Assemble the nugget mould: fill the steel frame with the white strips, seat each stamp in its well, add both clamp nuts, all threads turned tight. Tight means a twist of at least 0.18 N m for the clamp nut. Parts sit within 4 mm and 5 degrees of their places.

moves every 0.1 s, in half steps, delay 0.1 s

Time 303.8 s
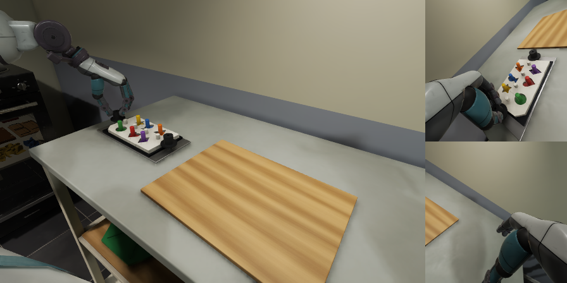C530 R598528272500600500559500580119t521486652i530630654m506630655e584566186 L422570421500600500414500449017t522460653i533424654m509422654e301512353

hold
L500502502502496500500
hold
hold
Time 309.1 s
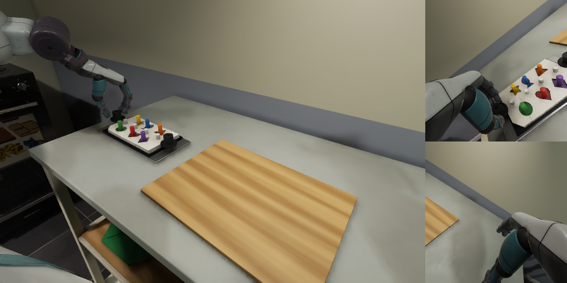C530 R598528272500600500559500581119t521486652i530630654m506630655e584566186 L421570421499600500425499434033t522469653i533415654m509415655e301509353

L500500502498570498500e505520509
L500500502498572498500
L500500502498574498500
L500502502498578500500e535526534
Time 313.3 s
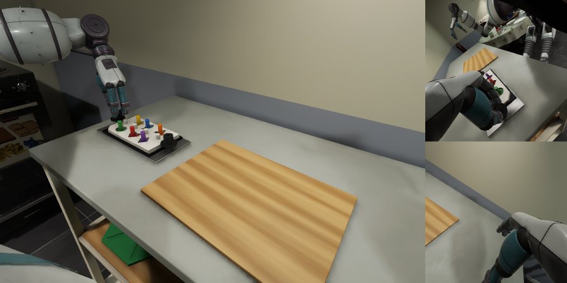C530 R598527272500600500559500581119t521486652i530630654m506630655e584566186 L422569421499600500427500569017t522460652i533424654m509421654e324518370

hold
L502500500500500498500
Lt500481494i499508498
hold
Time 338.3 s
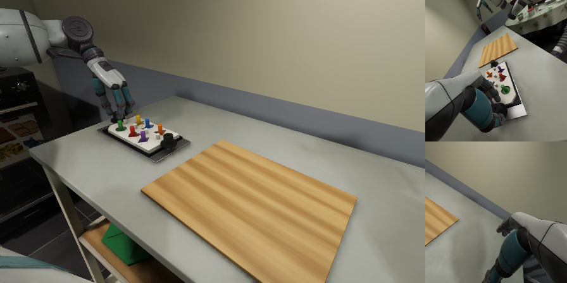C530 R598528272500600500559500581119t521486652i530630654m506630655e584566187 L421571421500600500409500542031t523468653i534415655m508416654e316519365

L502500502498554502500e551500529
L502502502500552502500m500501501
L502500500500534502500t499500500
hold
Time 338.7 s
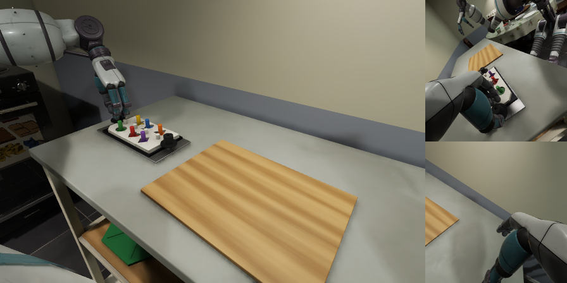C530 R598528272500600500559500580119t521486652i530630654m506630655e584566186 L422570421500600500429500570032t522468653i533416654m509415654e324520370

hold
L500502500500500500500
hold
Lt500498500i500501500m500502499
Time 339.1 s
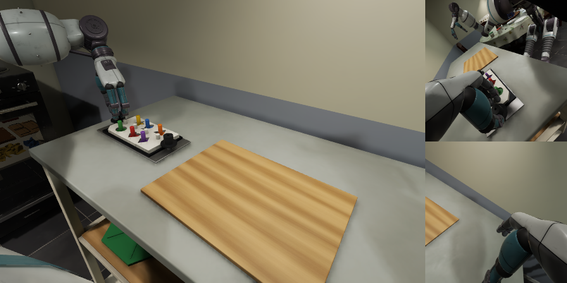C530 R598528272500600500559500581119t521486652i530630654m506630655e584566186 L422571421500600500431500572032t521468653i533416654m509415655e325520371

L500502500t500495500i500504500m500506499
Lm500505500
L500504500t500496500i500504500m500504500
L500506500t500496500i500504500m500504500
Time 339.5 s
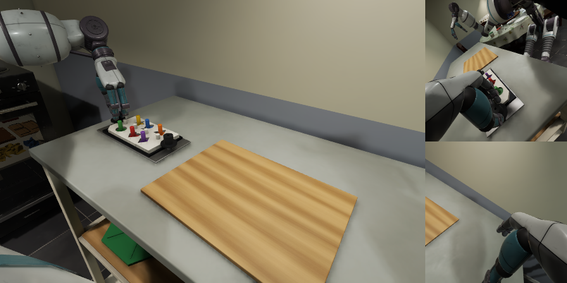C530 R598528272500600500559500580119t521486652i530630654m506630655e584566186 L422571421500600500431500572023t521464653i533419654m509420654e325520371

L500506500t500501500i500504500m500502500
L500506500i500504500m500499500
L500506500t500498500i500499500m500501500
L500506502t501486497i499504499m500506498
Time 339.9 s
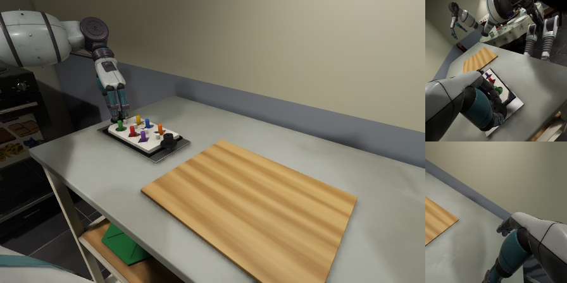C530 R598528272500600500559500580119t521486652i530630654m506630655e584566186 L422572421500600500431500572022t521465653i534423655m509421655e325521371

L500504502t502476493i499508497m499511496
L500506500500496500500t502480494m499510496
L500504500500468500500t502478493i498510497m499511496e470494483
L500504500500438500500t502475491i498511496m500512495
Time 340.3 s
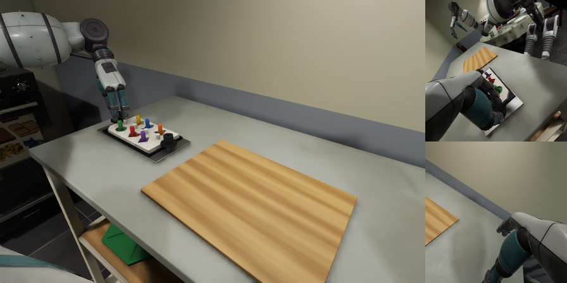C530 R598528272500600500559500581119t521486652i530630654m506630655e584566186 L422572421500600500429500570017t522461653i534424654m508423654e323520370

L500504500500420500500t503472490i498512496m500514494
L500504500502416498500t506470489i498512496m499517493e426492452
L500504502502416498500m498518492
Re500500498 L500502500502418498500t511471489e440478454
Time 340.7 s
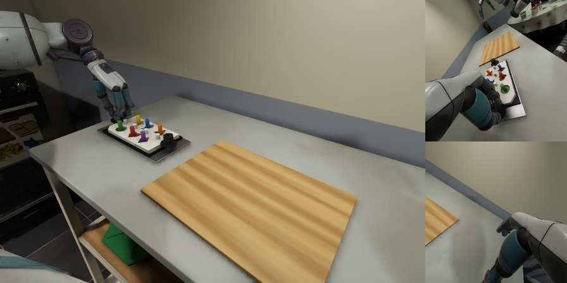C530 R598528272500600500559500580119t521486652i530630654m506630655e584566186 L422573421499600500403499523014t515459652i534427653m509421655e309518361

L502502502502420498500
L502502502502422498500t515472490e461470464
L500502502502426498500
L500502502502428498500
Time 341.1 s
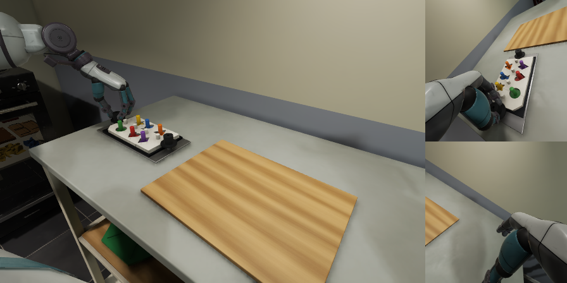C530 R598528272500600500559500580119t521486652i530630654m506630655e584566186 L422573421499600499405499469013t515458652i534427653m508422654e302513354

L500504502502430498500t513472489i497511496
L502504500502430498500e498502498
L502504500502436500500i496514495e503526508
L502504500502458500500
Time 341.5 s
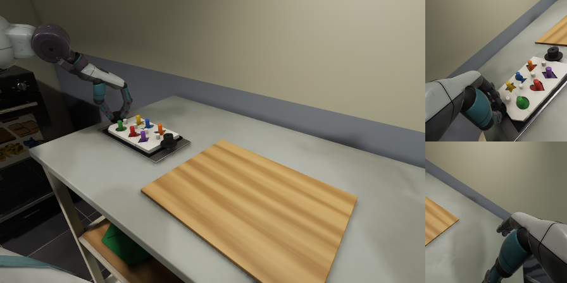C530 R598528272500600500559500581119t521486652i530630654m506630655e584566186 L422573421500600500431500427014t521459652i535424654m507423654e300513353

hold
hold
hold
L502502500t505480493i498511496m501510495
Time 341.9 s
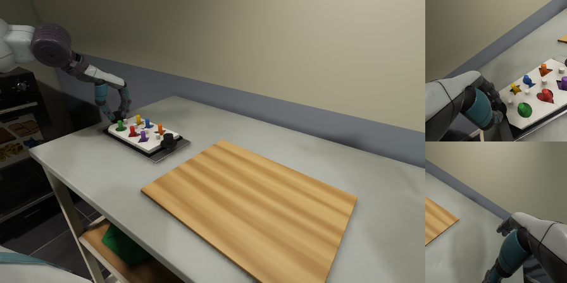C530 R598528272500600500559500580119t521486652i530630654m506630655e584566186 L422573421501600500441501419015t522459652i534424654m507424654e300514353

L502498500t501494498i499503499m500503499
L502496500t500501500i500499500m500499500
hold
L500494500i500499500m500499500
L500492500t501500500m500499500
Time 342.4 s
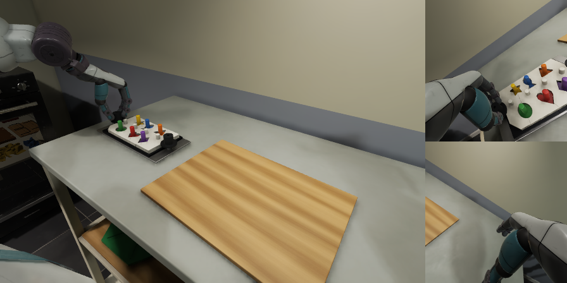C530 R598528272500600500559500580119t521486652i530630654m506630655e584566186 L422572421500600500441500419019t522462653i534422654m507422654e301514354

L500492500t500502500i500497500m500497500
L500494500500506500500t500506500i499494500m500494500
L500496500500530500500t500507500m501493500
L500500500498556500500t500504500i500497500m501497500
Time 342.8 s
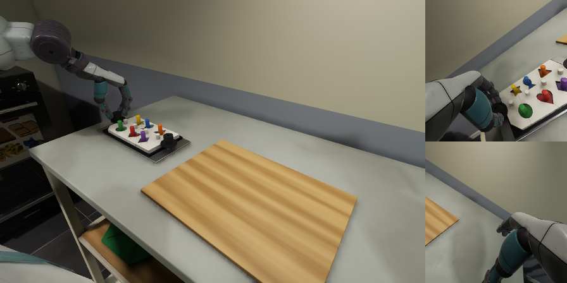C530 R598528272500600500559500580119t521486652i530630654m506630655e584566186 L422571421500600500434500424030t522467653i534416654m507416654e300514353

L498500502498570500500m501500500
L498500502500574500500m501501500
L500500502500576500500
L500502502498576500500e529518527
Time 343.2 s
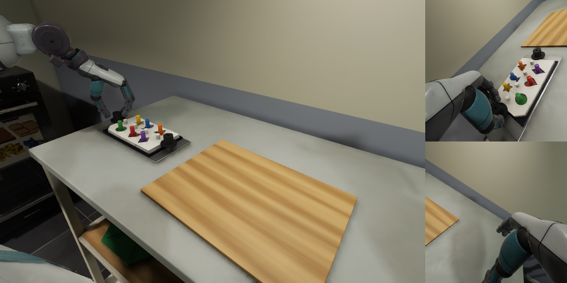C530 R598528272500600500559500581119t521486652i530630654m506630655e584566186 L422571421499600501406500466032t522468653i534416654m509416654e301518355

L500502502496578500500
L500500502498580500500
L500500502498582500500e558512544
L500500502498582502500
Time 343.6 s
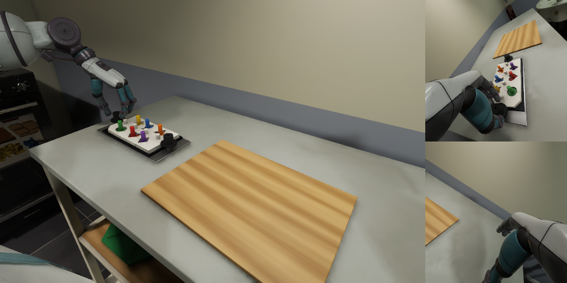C530 R598528272500600500559500581119t521486652i530630654m506630655e584566186 L422571421501600501402500522032t522468653i534416654m509416654e309522362

L502500500498582502500
L502502500498584502500e580506548
L502500500498566502500
L502500500498534504500
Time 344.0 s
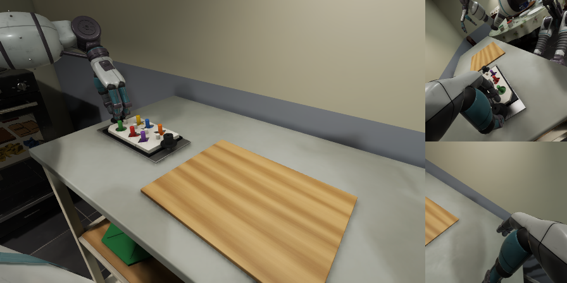C530 R598528272500600500559500580119t521486652i530630654m506630655e584566186 L422571422502600501428501569032t522468653i534416654m509416654e323523370

hold
hold
hold
L500502500t500498500i500502500m500503500
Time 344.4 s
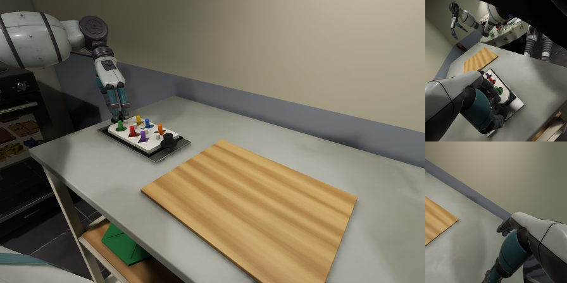C530 R598528272500600500559500581119t521486652i530630654m506630655e584566186 L422571421500600500431500572032t522468653i534416654m509416654e325523371

L500504500t500496500i500504500m500505500
L500504500m500505500
L500504500t500497500i500504500m500505500
L500504500t499497500i500504500m500505500
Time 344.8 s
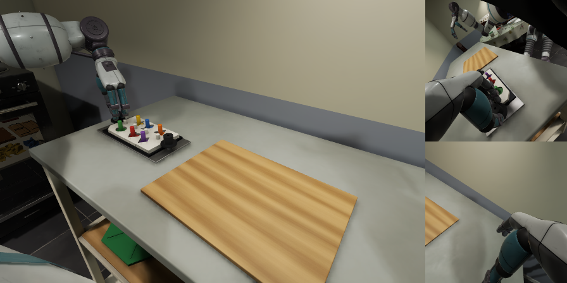C530 R598528272500600500559500580119t521486652i530630654m506630655e584566186 L422571421500600500431500572023t522464653i534420654m509421655e325524371

L500506500m500499500
Lt500502500i500504500
L498506500i500504500m500499499
L500506500t500499500i500499500m500501500
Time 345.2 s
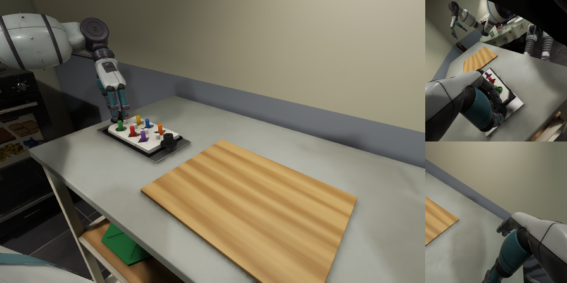C530 R598528272500600500559500580119t521486652i530630654m506630655e584566186 L422572421500600500431500572022t522465653i534424655m509420654e325524371

L500506500500496500500t501489498i499503499m500506498
L500502500500468500500t502477494i498509497m499511496
L498500500500438500500t502473491i498512496m499513495e439496466
L498500500502422498500t502475491
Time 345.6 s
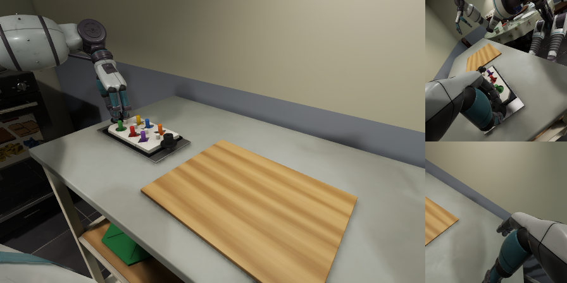C530 R598528272500600500559500581119t521486652i530630654m506630655e584566186 L422573421499600499417499556017t522461653i534425654m509422654e319524368

L498500500502418498500t503473490i498513495m499514494e426490452
L500500500502418498500t503472489m499515493
L500500500502418498500e438482454
L500500500502420498500
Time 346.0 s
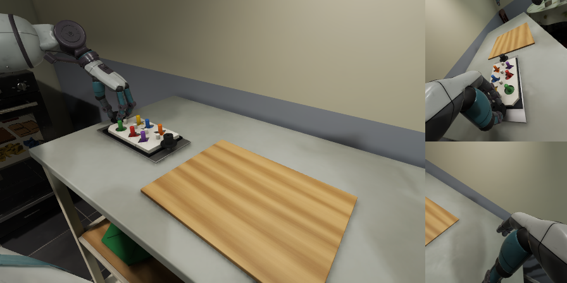C530 R598528272500600500559500580119t521486652i530630654m506630655e584566186 L422573421499600499400499501016t521460652i534425654m508422654e306521359

L500500500502422498500e457476464
L500500500502424498500
L500500500502426498500e478474478
L498500500502428498500
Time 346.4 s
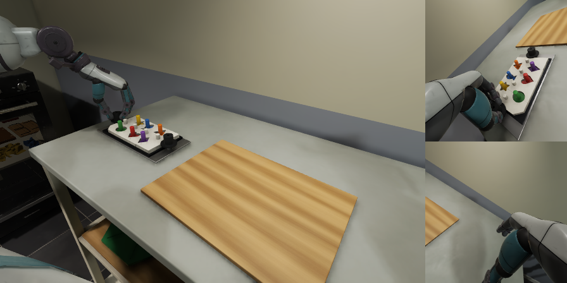C530 R598528272500600500559500580119t521486652i530630654m506630655e584566186 L422573421500600499414499449016t521460652i534425654m508422654e300517354

Re500500502 L500500500502428500500e498498498
L500500500502440500500
L500500502502466500500
hold
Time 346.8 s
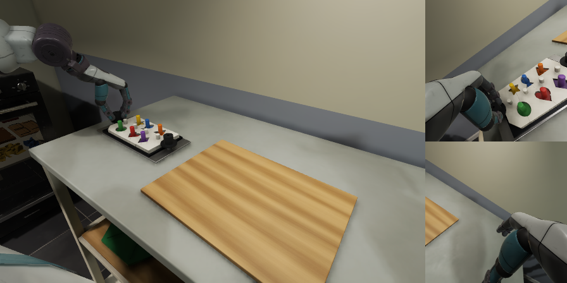C530 R598528272500600500559500580119t521486652i530630654m506630655e584566186 L422573421501600500441500419016t521460652i534425654m508422654e300516354

hold
L498498502t502478492i497511496m500513495
L498496502t501492498i499504499m500505499
L498494502t500501500i501500500m499500500
L498492502i501500500m500499500
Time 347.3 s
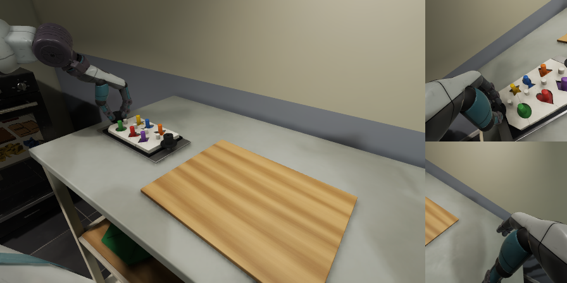C530 R598528272500600500559500580119t521486652i530630654m506630655e584566186 L422573421500600500441500419018t522461652i534424654m508421655e300516354

L498492500i500499500
L500492500t500500499m500499499
L500492500t500502499i499498499m500498499
L500494500500504500500t499505500i499495499m500495499
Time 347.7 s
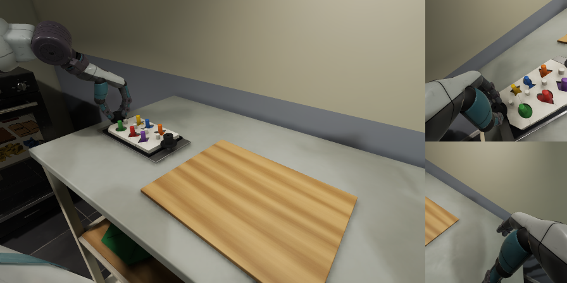C530 R598528272500600500559500581119t521486652i530630654m506630655e584566186 L422571421500600500441500419022t522463652i535422654m508419654e300516354

L500496500500530500500t499506501i499493500m501496500
L500500500500556500500t500504501i500495501m501498501
L498500502500572500500i500498501
L498502502498574500500
